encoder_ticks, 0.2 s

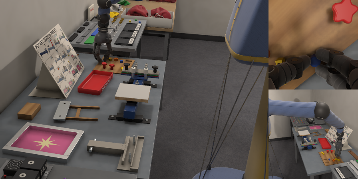R joints 94 37 -124 82 -59 7 95, 856 -343 32, 0 0 -100, 76 65 0, 7, tips 0 -16 177, 15 13 178, -15 14 179. Torso joints 782. Base. Camera 475 1714 801, 8 -90 -42, -99 -11 5
3122,2469,641,2978,1372,2131,3134,7,0,-16,177,15,13,178,-15,14,179,782,0,0,2048

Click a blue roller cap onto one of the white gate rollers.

3122,2469,641,2978,1372,2131,3134,0,0,-11,175,15,11,177,-15,10,177,782,0,0,2048
